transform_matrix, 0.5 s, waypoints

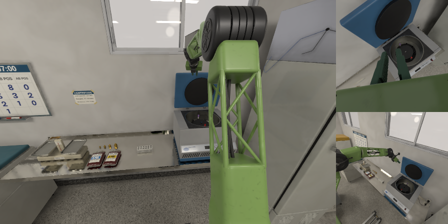R 985 -233 796, 65 -39 -65, -51 -86 0, 21. Base. Camera 29 176 951, 89 -18 -43, -20 -98 0
matrix: 0.562 -0.508 0.653 0.985 -0.329 -0.861 -0.387 -0.233 0.759 0.002 -0.651 0.796; gripper: 0.021
base: 0.000 0.000 0.000

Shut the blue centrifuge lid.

matrix: 0.562 -0.508 0.653 0.986 -0.329 -0.861 -0.387 -0.233 0.759 0.003 -0.651 0.795
base: 0.087 -0.008 -0.003
